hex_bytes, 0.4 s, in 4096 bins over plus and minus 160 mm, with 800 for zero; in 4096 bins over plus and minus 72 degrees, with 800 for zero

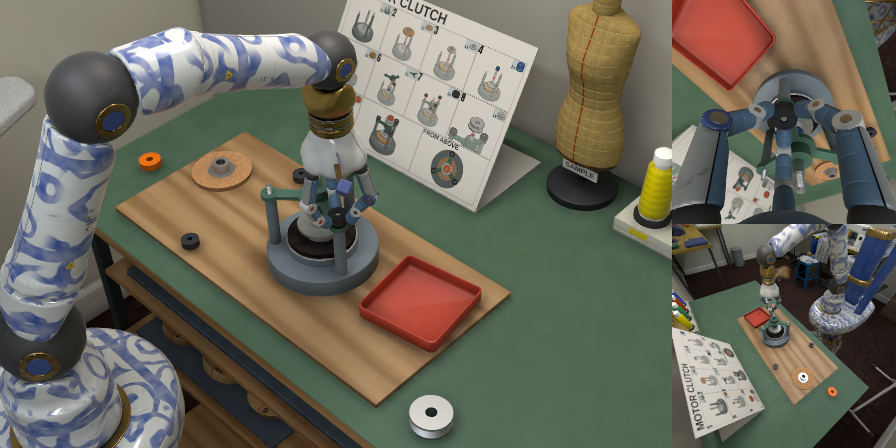R -48 915 1075, 0 100 0, -93 0 36, 23, tips 0 -20 146, 17 10 146, -17 9 146. Base. Camera 1872, -4 66 75, 100 5 0

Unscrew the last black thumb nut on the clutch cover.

7FB7F57FF802802417D1880075084B8DD88D874725881872800800800
